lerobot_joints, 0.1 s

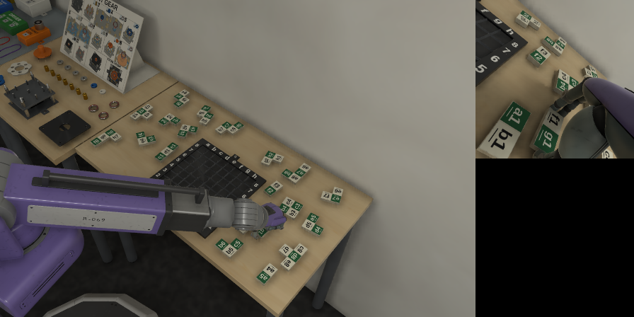R joints 51 70 72 32 -43 -55, 491 -421 818, 2 -1 -100, 97 -26 2, 55, tips 15 11 122, 23 82 123, 6 81 123, -8 30 74, -17 31 65. Torso joints 702. Base. Camera -174 -683 1907, 59 32 -74, 50 -87 2
{"j1.pos": 51.2, "j2.pos": 70.4, "j3.pos": 72.3, "j4.pos": 32.2, "j5.pos": -42.9, "j6.pos": -54.8, "grip.pos": 59, "thumb_x.pos": 15.2, "thumb_y.pos": 11.1, "thumb_z.pos": 122.1, "index_x.pos": 23.3, "index_y.pos": 81.5, "index_z.pos": 123.3, "middle_x.pos": 6.0, "middle_y.pos": 81.2, "middle_z.pos": 123.0, "ring_x.pos": -8.5, "ring_y.pos": 30.0, "ring_z.pos": 74.1, "little_x.pos": -16.9, "little_y.pos": 30.8, "little_z.pos": 65.3, "t1.pos": 701.8, "forward.pos": 0.0, "left.pos": 0.0, "turn_left.pos": 0.0}

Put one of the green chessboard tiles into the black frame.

{"j1.pos": 51.2, "j2.pos": 71.5, "j3.pos": 68.6, "j4.pos": 31.6, "j5.pos": -43.8, "j6.pos": -54.0, "grip.pos": 43, "thumb_x.pos": 15.3, "thumb_y.pos": 22.1, "thumb_z.pos": 120.9, "index_x.pos": 22.7, "index_y.pos": 76.5, "index_z.pos": 123.3, "middle_x.pos": 6.0, "middle_y.pos": 73.0, "middle_z.pos": 121.8, "ring_x.pos": -8.5, "ring_y.pos": 29.0, "ring_z.pos": 70.1, "little_x.pos": -15.9, "little_y.pos": 29.9, "little_z.pos": 61.2, "t1.pos": 701.9, "forward.pos": 0.0, "left.pos": 0.0, "turn_left.pos": 0.0}
